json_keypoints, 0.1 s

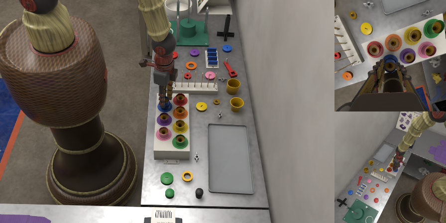R 448 -127 112, 0 0 -100, -31 -95 0, 36. Camera 474 -974 1093, -1 62 -78, 100 1 0
{"arm": {"points": [448.8, -126.3, 231.8, 457.1, -100.0, 111.7, 439.8, -153.6, 112.0]}}

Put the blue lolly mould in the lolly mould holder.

{"arm": {"points": [448.6, -126.3, 218.3, 456.4, -102.3, 98.1, 440.7, -151.5, 98.4]}}
